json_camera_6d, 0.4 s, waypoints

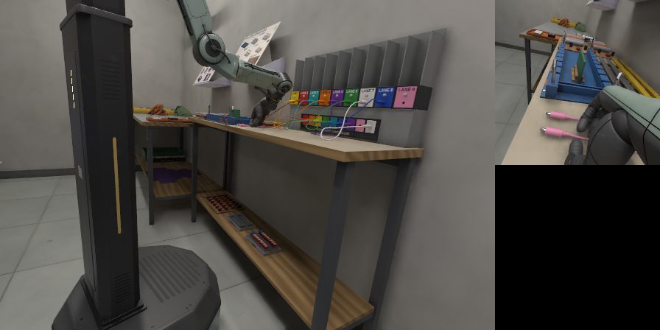R 20 -183 1181, -42 90 15, -16 -23 96, 6, tips 23 38 128, 24 74 130, 8 52 89, -13 48 80. Base. Camera 934, 7 -97 -23
{"arm": {"position": [0.020, -0.183, 1.181], "rotation": [-0.895, -0.377, -0.238, -0.158, -0.232, 0.960], "gripper": 0.006, "thumb": [0.023, 0.038, 0.128], "index": [0.024, 0.074, 0.130], "middle": [0.008, 0.052, 0.089], "ring": [-0.013, 0.048, 0.080]}, "base": [0.000, 0.000, 0.000]}

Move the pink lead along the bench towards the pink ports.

{"arm": {"position": [0.019, -0.181, 1.182], "rotation": [-0.896, -0.377, -0.237, -0.157, -0.230, 0.960], "gripper": 0.000, "thumb": [0.024, 0.048, 0.124], "index": [0.025, 0.064, 0.126], "middle": [0.008, 0.052, 0.086], "ring": [-0.013, 0.048, 0.076]}, "base": [0.000, 0.000, 0.000]}
